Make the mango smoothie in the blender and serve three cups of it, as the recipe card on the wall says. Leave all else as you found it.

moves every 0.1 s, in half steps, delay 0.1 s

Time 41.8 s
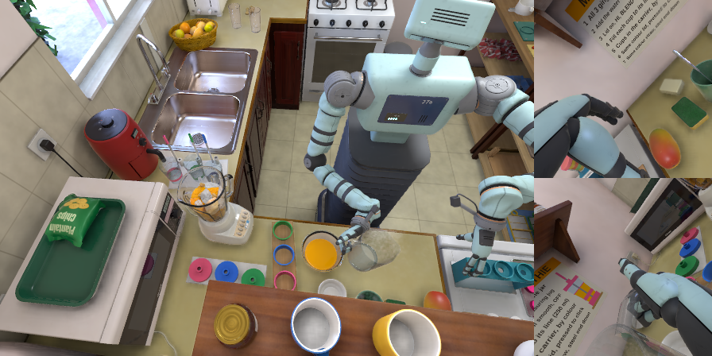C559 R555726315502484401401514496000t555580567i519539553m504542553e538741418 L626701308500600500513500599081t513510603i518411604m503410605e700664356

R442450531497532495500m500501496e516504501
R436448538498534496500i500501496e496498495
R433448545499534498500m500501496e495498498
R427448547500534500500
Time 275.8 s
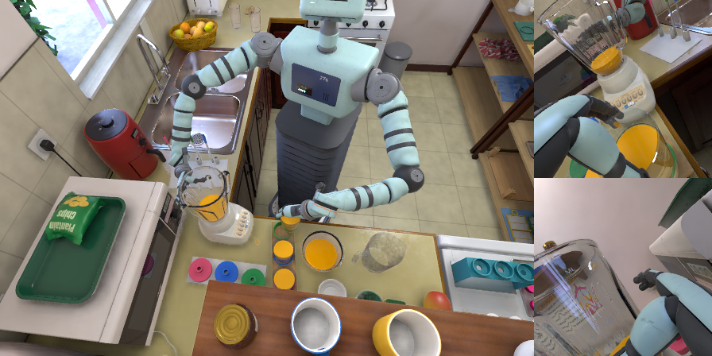C559 R427721373587496451451486414080t513469589i518610590m503610591e423680463 L508737355500598520600499503079t513507604i518413605m503418606e603697368

L479516505500498502500
L493506504
hold
L504496501498498500500
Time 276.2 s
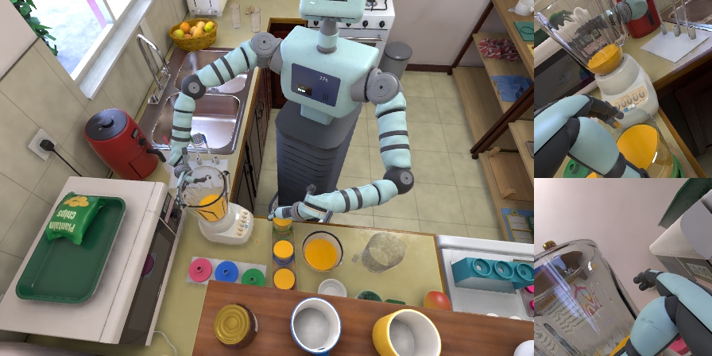C559 R427721373587496451451486414080t513469589i518610590m503610591e423680463 L503740356499598521600500504079t513507604i518413605m503418606e597700368

hold
hold
hold
hold
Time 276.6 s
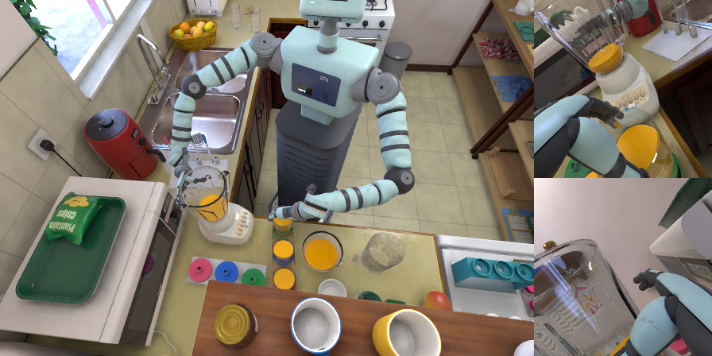C559 R427721373587496451451486414080t513469589i518610590m503610591e423680463 L503740356499598520600500505079t513507604i518413605m503418606e597700368

hold
L502494502
hold
hold
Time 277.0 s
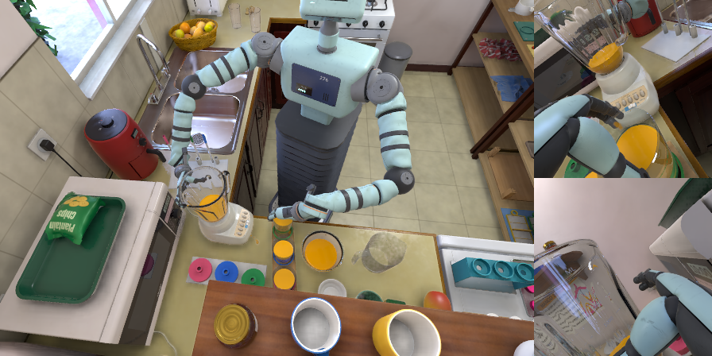C559 R427721373587496451451486414080t513469589i518610590m503610591e423680463 L503740356499598520600500505079t513507604i518413605m503418606e597700368

L502496502
hold
hold
hold
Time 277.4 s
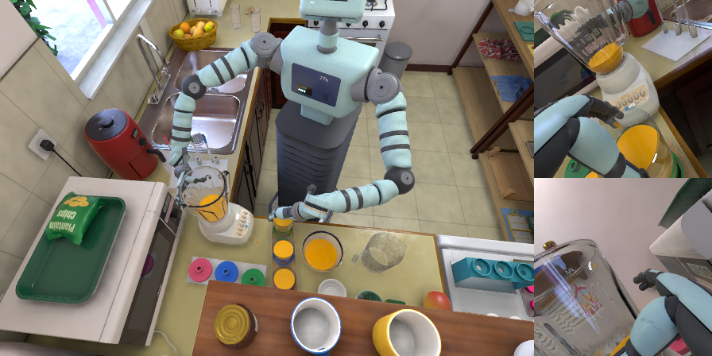C559 R427721373587496451451486414080t513469589i518610590m503610591e423680463 L503740356499598520600500505079t513507604i518413605m503418606e597700368

hold
hold
hold
L502500498
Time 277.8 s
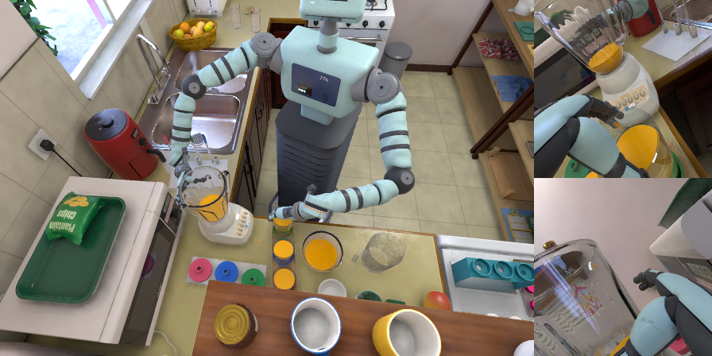C559 R427721373587496451451486414080t513469589i518610590m503610591e423680463 L503740356499598520600500505079t513507604i518413605m503418606e597700368

L503504495
L503510497
L502518500
L502524502
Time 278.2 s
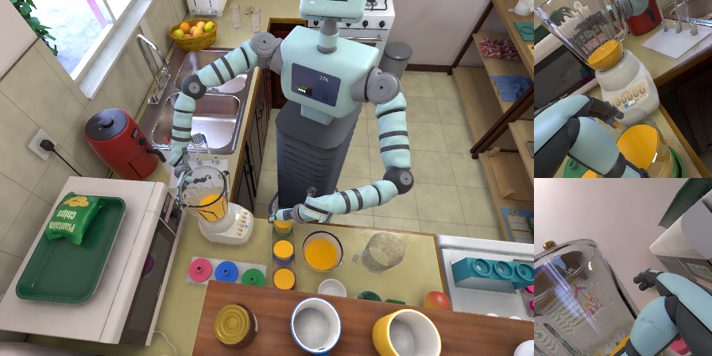C559 R427721373587496451451486414080t513469589i518610590m503610591e423680463 L504743355499598520600500505079t513507604i518413605m503418606e597701369

L503526503
L501524504
L500516502
L502506502
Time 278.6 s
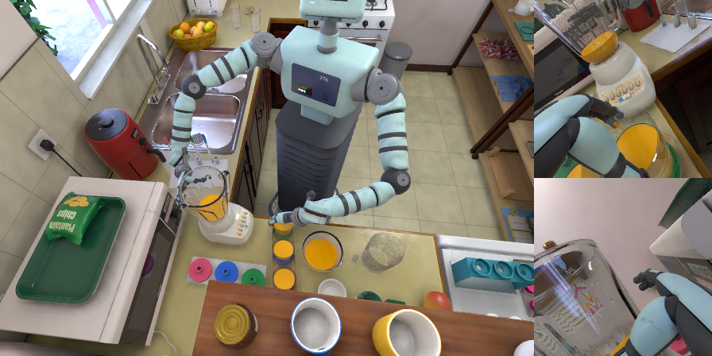C559 R427721373587496451451486414080t513469589i518610590m503610591e423680463 L504749355499598520600500505079t513507604i518413605m503418606e596704370

hold
hold
hold
Lt498483503i499507502
